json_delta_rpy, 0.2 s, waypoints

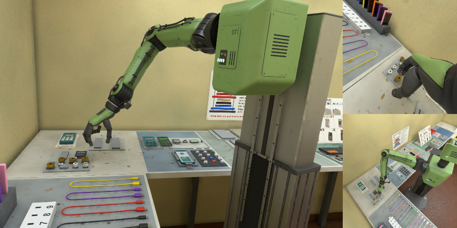R 363 -463 104, -4 0 -100, 100 -2 -4, 51, tips 15 14 125, 24 80 125, 6 80 125, -10 40 66. Base. Camera 579 554 478, -46 -86 -23, -89 45 7

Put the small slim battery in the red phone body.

{"arm": {"position": {"x": 21.5, "y": -46.0, "z": 11.8}, "rotation": {"roll": -0.4, "pitch": -0.3, "yaw": -5.0}, "grip": 0.48, "thumb": {"thumb_x": 0.0, "thumb_y": 1.0, "thumb_z": 0.0}, "index": {"index_x": 0.0, "index_y": -1.0, "index_z": 0.0}, "middle": {"middle_x": 0.0, "middle_y": -1.0, "middle_z": 0.0}, "ring": {"ring_x": 0.0, "ring_y": 0.0, "ring_z": 1.0}}}
